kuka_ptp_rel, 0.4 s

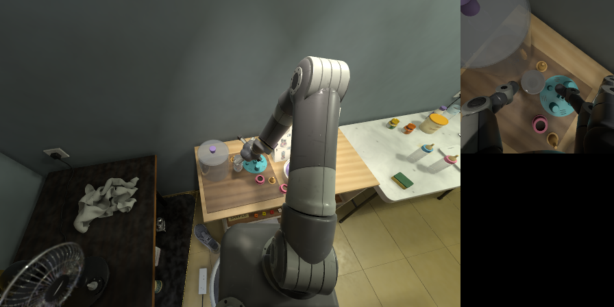R joints 7 50 9 118 -51 -17 101, 603 98 165, 35 31 -88, 72 -69 5, 72, tips 0 -49 175, 30 123 159, 0 46 178, -30 122 159. Torso joints 956. Camera 13 157 1035, 57 1 -82, 1 -100 0

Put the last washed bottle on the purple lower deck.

PTP_REL {A1 2.16, A2 1.59, A3 3.63, A4 -1.88, A5 -5.38, A6 3.37, A7 1.01}
GRIP(72.4)
